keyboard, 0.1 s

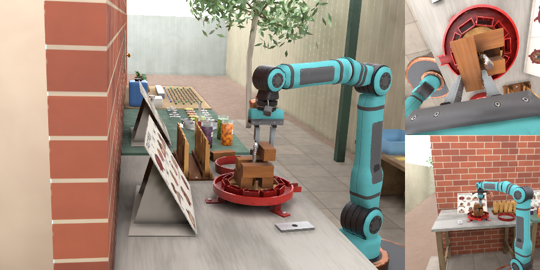R 222 402 1587, 0 100 0, -99 0 -15, 39. Camera 594, 1 23 97, 100 -4 0

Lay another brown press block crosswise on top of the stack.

> f4 x10
